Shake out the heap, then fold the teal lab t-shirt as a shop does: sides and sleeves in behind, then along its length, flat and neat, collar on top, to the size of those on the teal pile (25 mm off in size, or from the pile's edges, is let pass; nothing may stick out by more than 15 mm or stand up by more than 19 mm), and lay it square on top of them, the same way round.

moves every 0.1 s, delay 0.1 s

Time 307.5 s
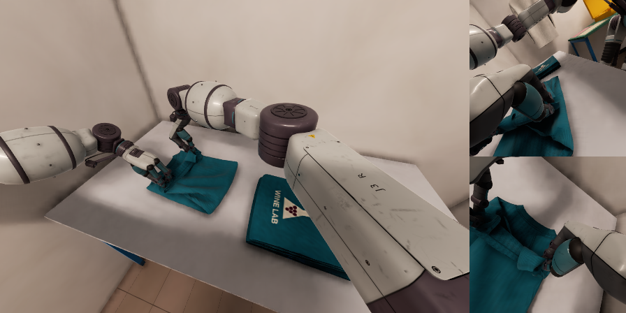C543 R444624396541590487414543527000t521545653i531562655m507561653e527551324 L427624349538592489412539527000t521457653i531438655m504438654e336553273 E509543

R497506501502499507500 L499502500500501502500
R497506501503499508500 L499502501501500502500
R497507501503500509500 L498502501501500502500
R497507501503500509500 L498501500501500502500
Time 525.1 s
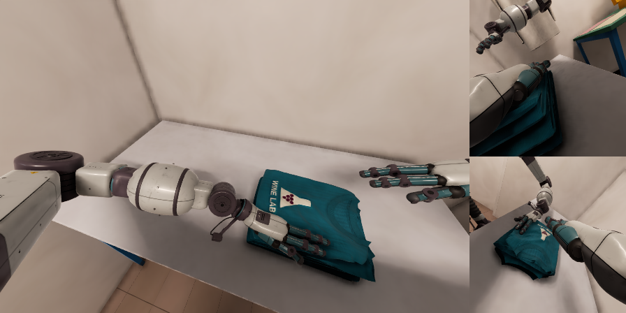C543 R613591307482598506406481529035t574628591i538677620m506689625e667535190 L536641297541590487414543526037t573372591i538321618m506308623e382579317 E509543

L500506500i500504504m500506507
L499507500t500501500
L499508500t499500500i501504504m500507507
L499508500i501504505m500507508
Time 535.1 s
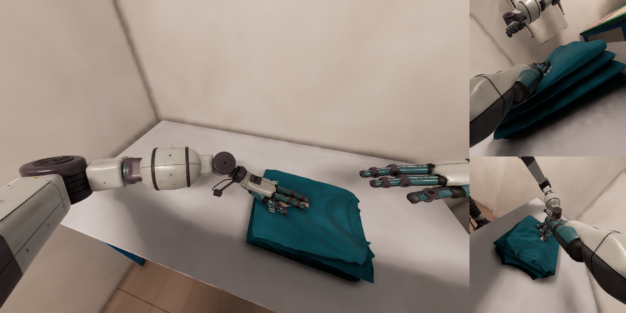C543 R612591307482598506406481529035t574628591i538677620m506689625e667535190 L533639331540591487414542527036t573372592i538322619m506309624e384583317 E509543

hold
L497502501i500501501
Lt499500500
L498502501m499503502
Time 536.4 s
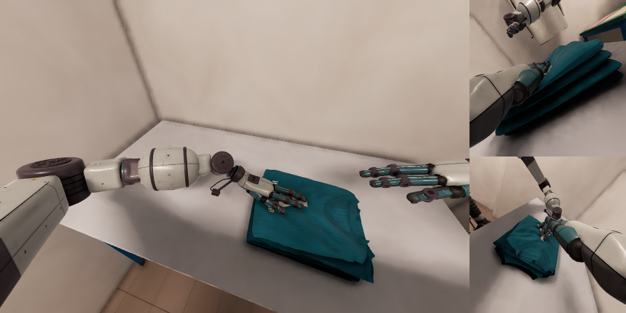C543 R612591307482598506406481529035t574628591i538677620m506689625e667535190 L532639331541590487414543527035t573372592i538323620m506310625e383584316 E509543

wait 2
Lm500504505
R500501501500500499500 L499500500
R501503502501500499500 L499496500
R502506503501501499500 L500491500t499500500
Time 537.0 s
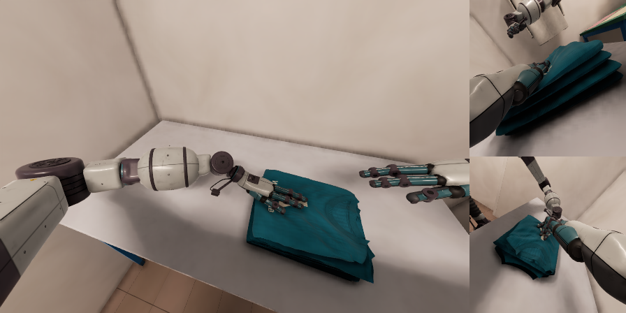C543 R613591307482598506406481529035t574628591i538677620m506689625e667535190 L532639331541590487414543527035t573372592i538323620m506311626e383584316 E509543

R504510504502503498500 L500485501501500502500
R505513505503504498500 L501481499i500499499m500501502
R506515505503504498500 L504480493502499503500m500498498e500478509
R506516506503505497500 L507484486502499503500t501500500m500497497e502477510
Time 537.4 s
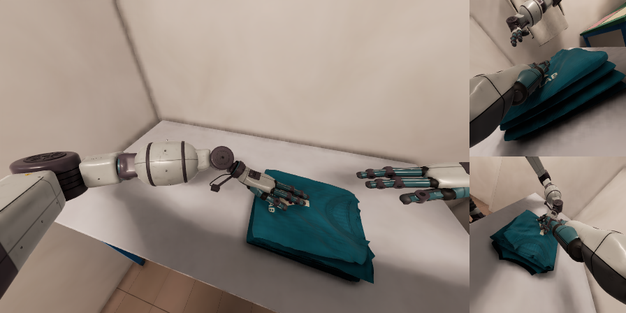C543 R614596309485598510407482533035t574628591i538677620m506689625e667534189 L532633331539591488413541527033t572372592i538323620m506313629e382580317 E509543

R506516506504505497500 L509485482503499503500m500497496
R506516506504505497500 L510488478503500503500m500499498
R505516506504504497500 L511488476504500504500m500499498
R505516506503504498500 L511489477504499504500m500500499
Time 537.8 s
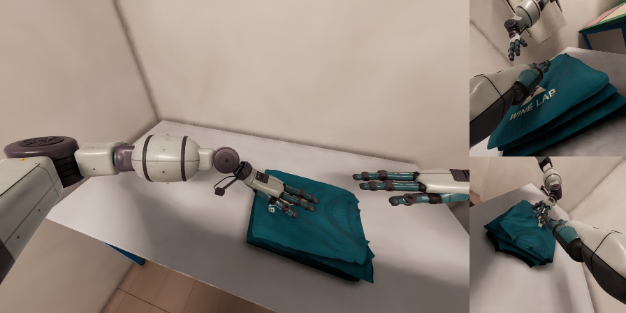C543 R617602312490598515409485539035t574628591i538677620m506689625e667534188 L535627323535594493411535528035t573372592i538323620m506311626e384571321 E509543

R506516506503504498500 L511489478504499504500e513473514
R506516507503504498500 L511490477503499504500e514476513
R504516507 L511490477503500504500e515481512
R503517507 L511493476503499504500e516487511
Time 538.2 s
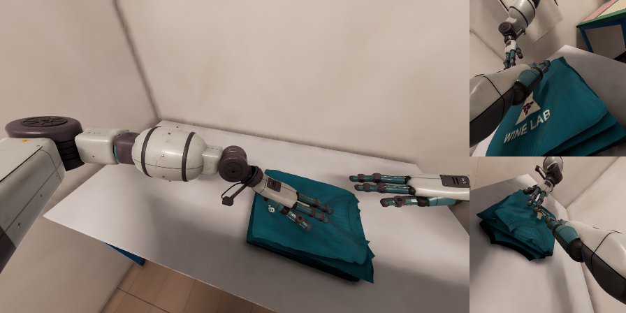C543 R619609315493598520411485543035t574628591i538677620m506689625e667534188 L540623314529596498408528528035t573372592i538323620m506311625e389560327 E509543

R503518507 L511497476503499504500
R504517508 L510500475502498504500
R503517508 L510501475502498504500
R502517507 L510501475502498504500
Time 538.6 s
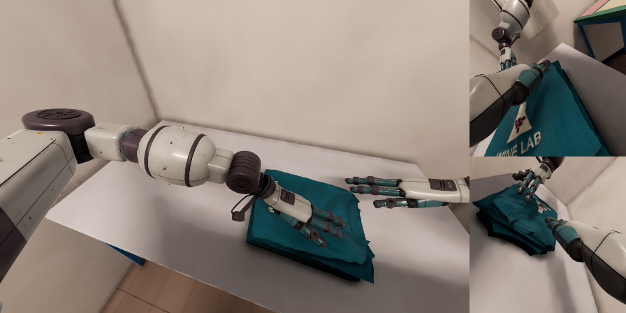C543 R621616318493598520411485543035t574628591i538677620m506689625e667537192 L544622304523597503406521527035t573372592i538323620m506311625e396557331 E509543

R502517505 L511501475502498504500
R501518502 L509504478502498504500
R500517500 L506510486e515510503
R501514500 L503514493501500501500
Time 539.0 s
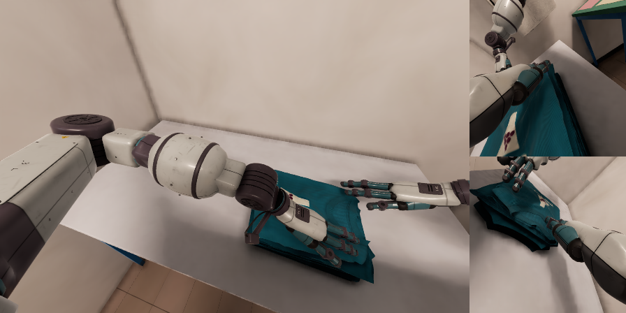C543 R621623319493598520411485543035t574628591i538677620m506689625e667541195 L548623295517598506404515524035t573372592i538323620m506311625e405562333 E509543

R500510501 L500514498
R500507500 L499510499
L500505500
R500501500
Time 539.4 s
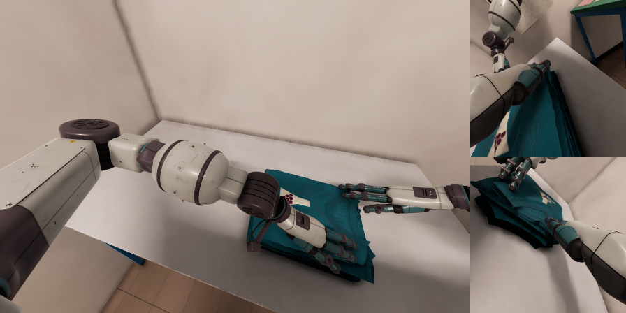C543 R622627319494598520411485543035t574628591i538677620m506689625e668542196 L548628294517598507404515525035t573372592i538323620m506311625e407566333 E509543

hold
hold
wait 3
R500502500 L500502500
R500503500 L500503500
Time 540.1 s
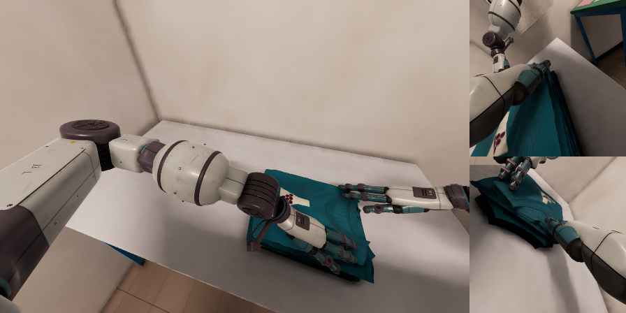C543 R621627320494598520411485543035t574628591i538677620m506689625e668542196 L548628294517598507404515525035t573372592i538323620m506310625e407566333 E509543

R500503500 L500504500
R500503500 L500503500m500500501
R500503500 L500503500
R500503500 L500503500
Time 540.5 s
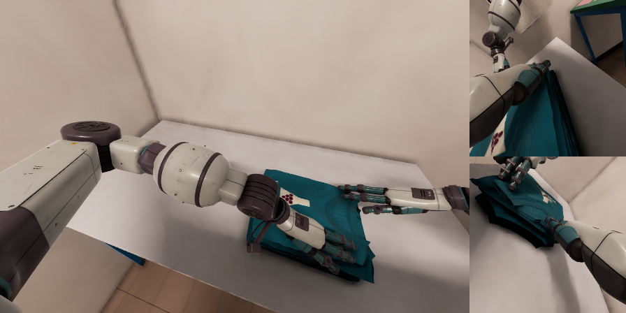C543 R621629319494598520411485543035t574628591i538677620m506689625e668543196 L548630294517598507404515525036t573372592i538323620m506310625e407567333 E509543

R500503500 L500503500
R500503500 L500503500
R500503500 L500504500
R500503500 L500504500m500501501
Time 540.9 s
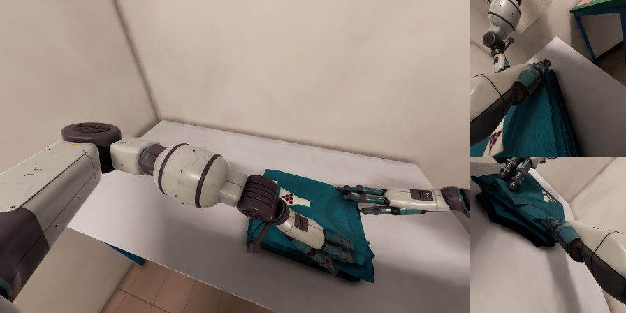C543 R621630320494598520411485543035t574628591i538677620m506689625e668543196 L548631294517598506404515525036t573372592i538323619m506310625e406568333 E509543

R500503500 L500503500i499500500
R500503500 L500503500
Lm501502502
Li500501501m501503503
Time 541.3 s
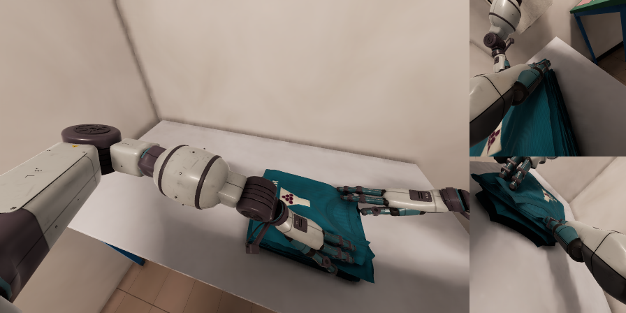C543 R621631320493598520411485543036t574628591i537678619m506690625e668543197 L548632294518598506404516525036t573372592i537322619m506309624e406569332 E509543

R500501500500500499500
Rm500500501
Li500501501m501503504
hold
hold
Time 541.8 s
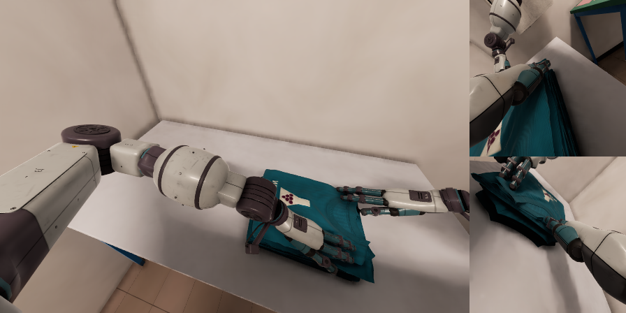C543 R621631320493598520411485543036t574628591i537678619m506690625e668543197 L548632294518598506404516525036t573372592i537322619m506309624e406569332 E509543

Ri501499501 Li500501501m501504504
Rm501499501
R500502500 L500503500m501504504
Li500501501
R500503500m500499500
Lm501504505
